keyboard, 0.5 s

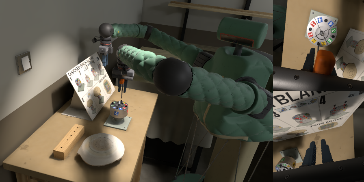R -151 497 1332, 0 100 0, 24 0 97, 14. L -25 549 1092, 0 100 1, -99 0 16, 19. Camera 739, 4 45 89, 100 -10 0

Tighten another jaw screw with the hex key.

L> d1 f9 x19
